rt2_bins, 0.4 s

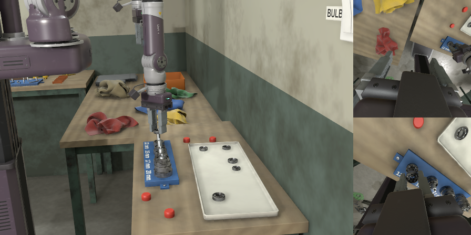R 345 -18 73, 0 0 -100, 58 -81 0, 30. L 361 250 332, 0 0 -100, 0 -100 0, 94. Base. Camera 82 -1241 473, 25 93 -28, 96 -27 -4

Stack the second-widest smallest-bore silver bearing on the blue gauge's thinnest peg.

0 128 128 117 128 128 128 205 128 128 128 128 128 128 0 128 128 128
